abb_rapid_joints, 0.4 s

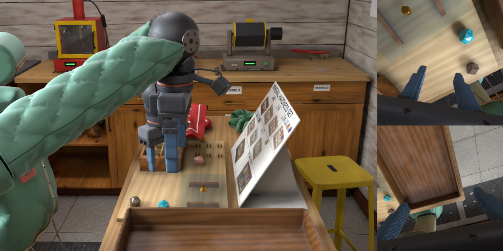R joints 131 62 -98 107 -63 110 -131, 631 -379 315, 0 0 -100, 0 -100 0, 110. L joints 126 30 -106 125 117 -76 45, 533 -4 116, 0 1 -100, -67 -74 0, 48. Torso joints 468. Camera 730 -1106 628, -10 94 -34, 100 10 -1
T_ROB_R: MoveAbsJ [130.5,61.9,-98.2,107.3,-63.2,110.2,-131.2], vmax, fine, tool0;
T_ROB_R: g_MoveTo 110.0;
T_ROB_L: MoveAbsJ [126.3,30.1,-106.3,125.5,117.5,-75.7,45.3], vmax, fine, tool0;
T_ROB_L: g_MoveTo 47.7;
Set_torso [467.7];

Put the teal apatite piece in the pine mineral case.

T_ROB_R: MoveAbsJ [130.6,61.8,-98.2,107.3,-63.1,110.2,-131.1], vmax, fine, tool0;
T_ROB_L: MoveAbsJ [124.1,22.2,-105.9,120.0,116.7,-73.5,47.5], vmax, fine, tool0;
